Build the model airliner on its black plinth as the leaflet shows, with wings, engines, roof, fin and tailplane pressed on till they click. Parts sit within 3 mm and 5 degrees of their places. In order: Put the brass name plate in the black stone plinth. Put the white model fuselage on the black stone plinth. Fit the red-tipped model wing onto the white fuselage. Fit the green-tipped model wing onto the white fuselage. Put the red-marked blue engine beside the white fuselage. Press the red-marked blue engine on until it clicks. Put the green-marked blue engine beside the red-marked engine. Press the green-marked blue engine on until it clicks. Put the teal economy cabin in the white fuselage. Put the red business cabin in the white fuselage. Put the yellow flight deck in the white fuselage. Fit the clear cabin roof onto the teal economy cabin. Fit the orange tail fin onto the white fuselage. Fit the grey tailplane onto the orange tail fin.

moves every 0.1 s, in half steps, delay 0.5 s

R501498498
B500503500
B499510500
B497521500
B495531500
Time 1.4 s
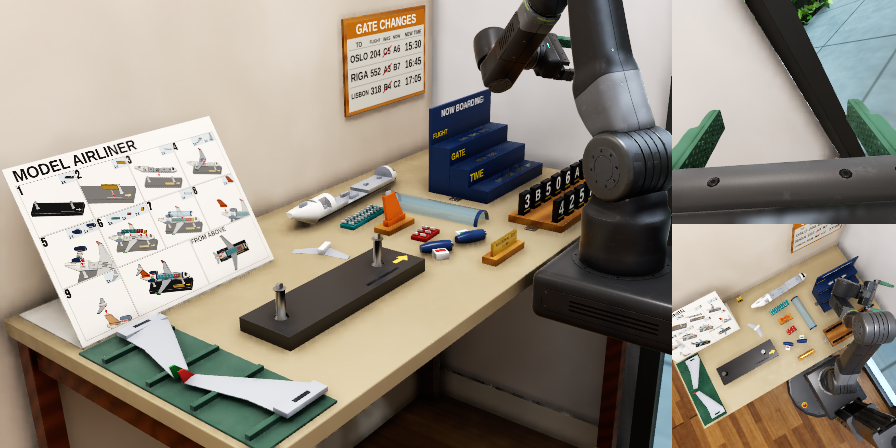C521 R634575678597516516508542410110e599501609

B494541500
B493549500
B492556499
B491561499
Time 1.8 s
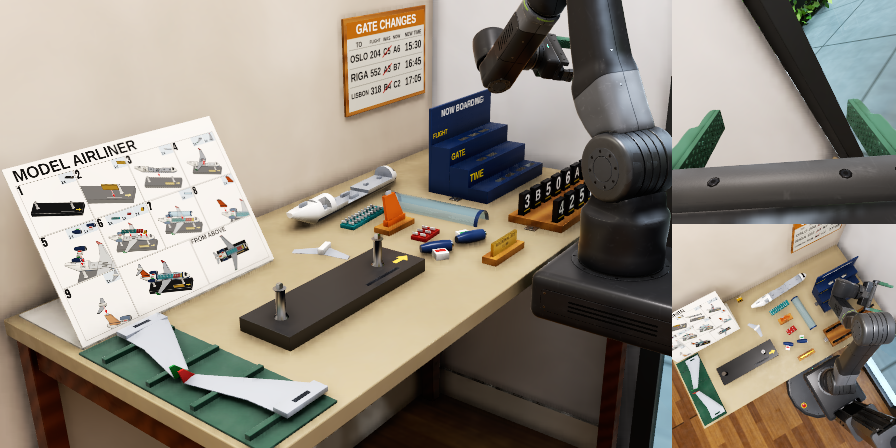C521 R632575675597516516508542410110e597501605

B491566500
B491568500
B491569500
R501500498 B490567500
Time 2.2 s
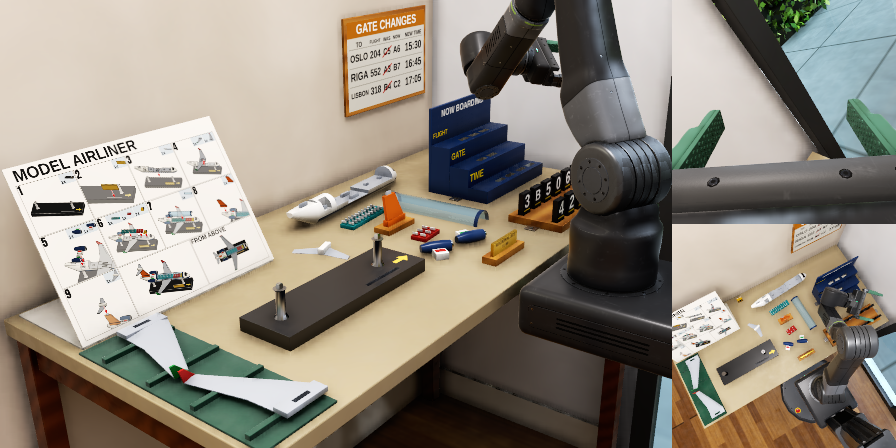C521 R622575658597516516508542410110e586501588

B490564500
B491560499
B493554499
B494547500
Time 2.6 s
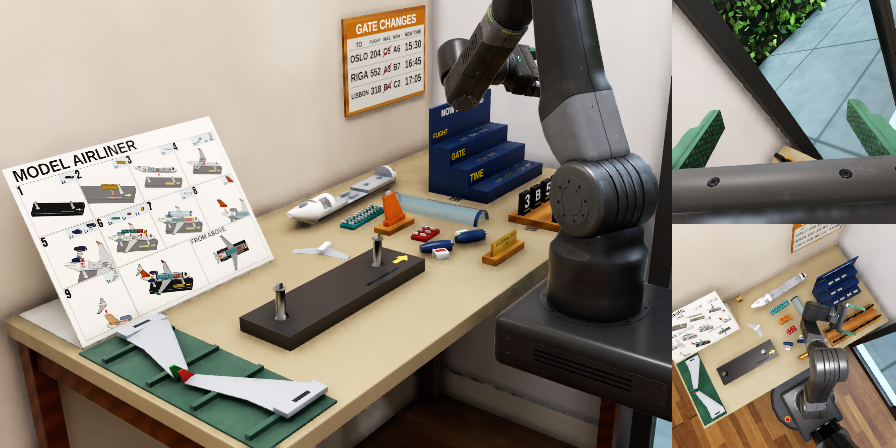C521 R606575633597516516508542410110e571501564

B495538500
B496529500
B497519500
hold
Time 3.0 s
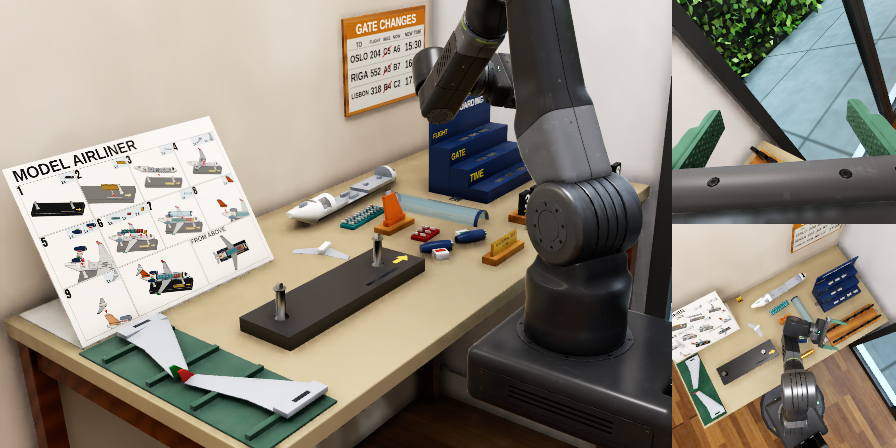C521 R593575611597516516508542410110e557501542

hold
hold
hold
hold
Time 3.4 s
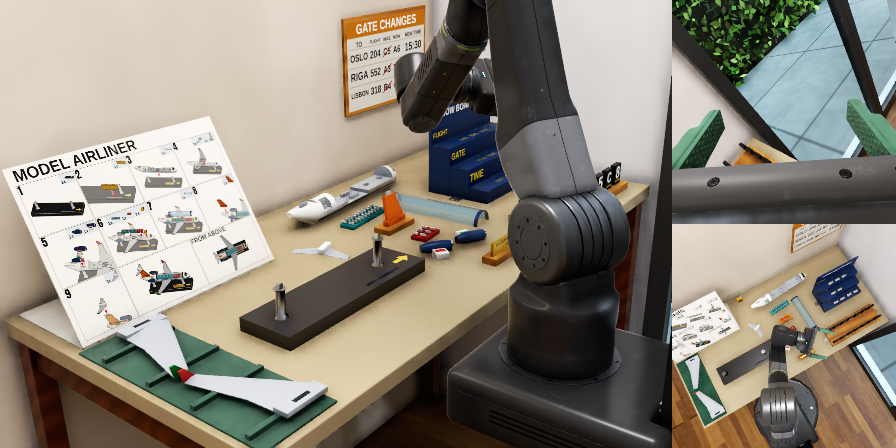C521 R585575599597516516508542410110e550501531

R497508497498494506460
R492518497493488512460
R487534495486478520460
R481550493481468529500
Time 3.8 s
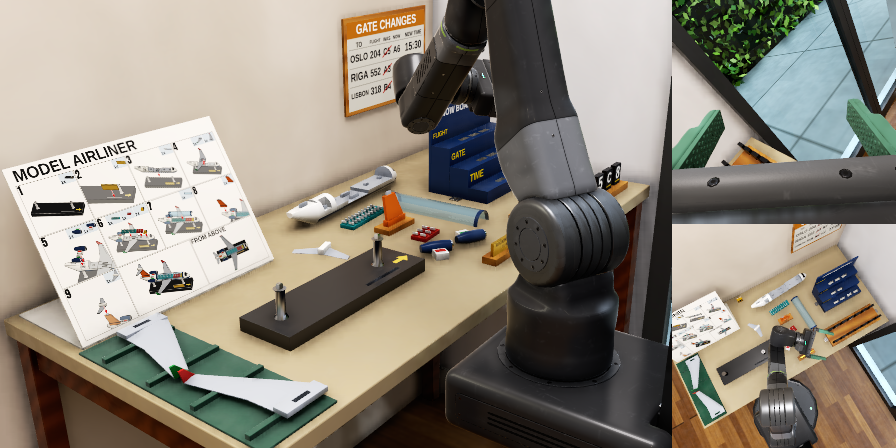C521 R586575600597516516508542410110e550501530

R477562492476460536500
R473568492471454538460
R469570491467452539460
R469570486463454538500
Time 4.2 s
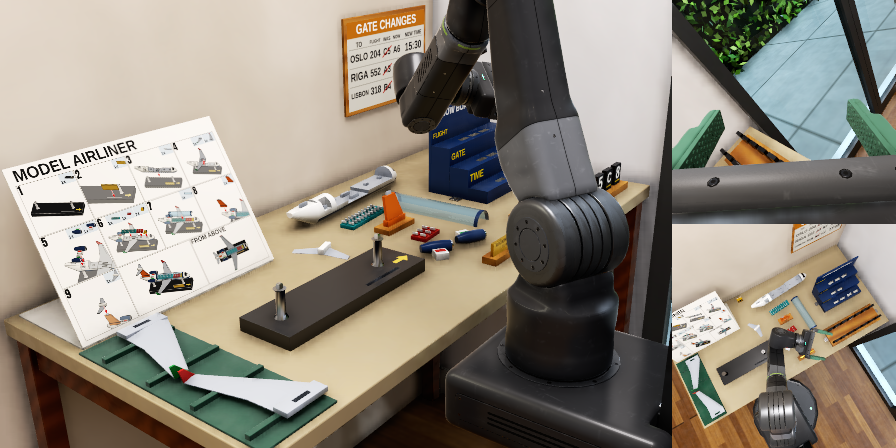C521 R584579600594525523513538408110e551500527

R469568485460454534500
R467568486459454532500
R468568484457454529500
R468566482459454525500
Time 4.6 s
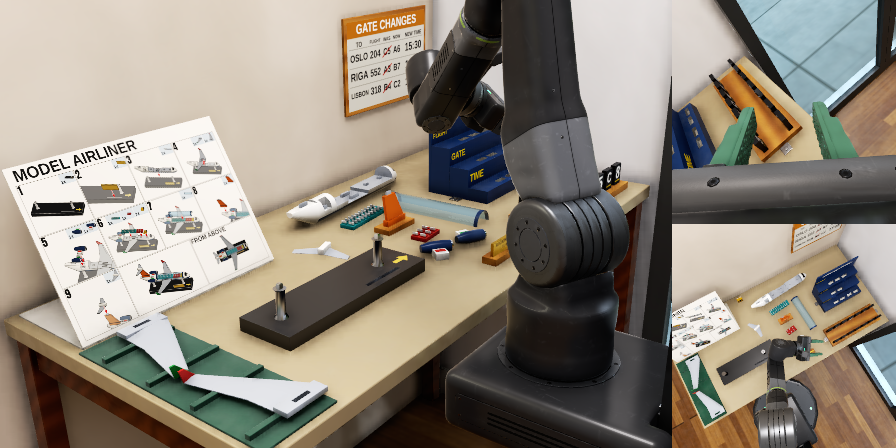C521 R578594598573554542533525409030e557495515

R475558482463460520500
R480548484469468514500
R486534491480480508500
R492520493488490504500
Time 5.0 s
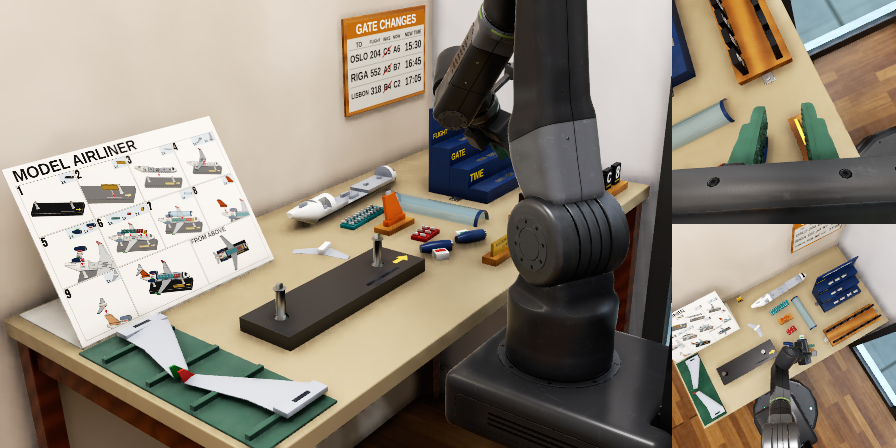C521 R572608595542581540558510419030e560494511

R497508497
R499502497
R501500498500498500500
hold
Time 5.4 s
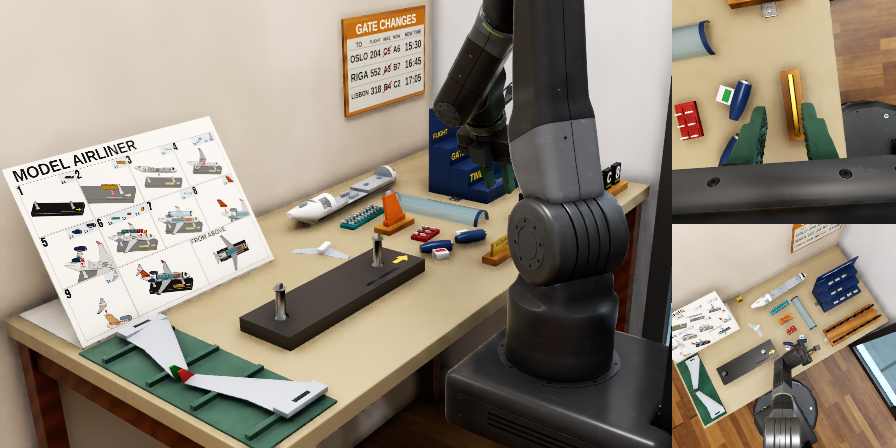C521 R567619592524592529575501434030e560495516

R501498498500500500500
R499500497
R501510498
R504524499
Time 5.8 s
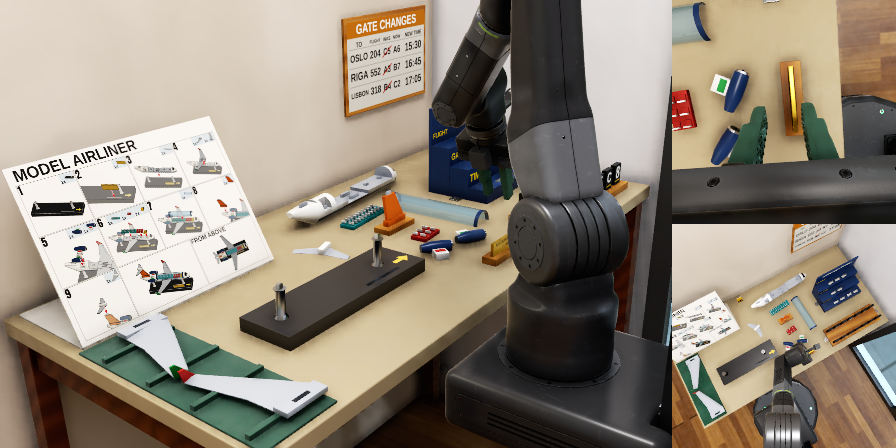C521 R567620592523593527576500435030e559496517

R510546502
R515562501
R515570501
R513568500
R506558500
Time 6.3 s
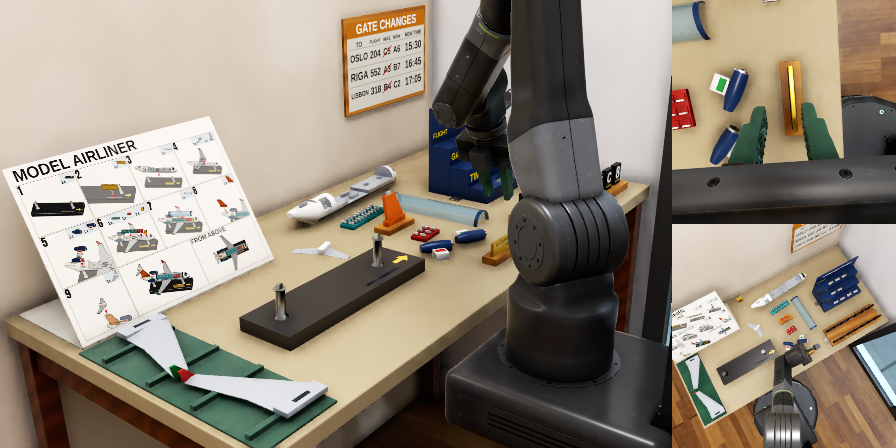C521 R567622592523593527576500436030e559496519

R503546499
R499530497
R499518496
hold
